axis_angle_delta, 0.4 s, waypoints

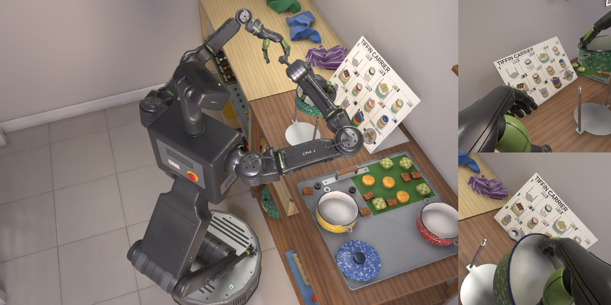R 473 -201 1088, -1 0 -100, 94 -33 -1, 96, tips 13 -9 121, 21 116 117, 5 112 120, -12 117 115, -27 112 97. L 607 39 1067, -23 -39 -89, -60 78 -19, 60, tips 15 -9 125, 21 -85 125, 4 -84 125, -12 -85 122, -27 -87 109. Base. Camera -630 -669 2286, 47 38 -80, 59 -81 -4

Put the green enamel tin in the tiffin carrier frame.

right position: 1.1 2.4 -0.2; rotation: 0.55 -0.74 0.39 0.3; thumb: 0.2 -1.4 -0.5; index: 0.0 0.1 0.0; middle: 0.0 0.6 -0.2; ring: 0.0 0.2 -0.1; little: -0.2 0.4 -0.3
left position: 0.0 0.0 0.0; thumb: 0.0 0.0 0.0; index: 0.0 0.0 0.0; middle: 0.0 0.0 0.0; ring: 0.0 0.0 0.0; little: 0.0 0.0 0.0
base: 0.0 0.0 0.0
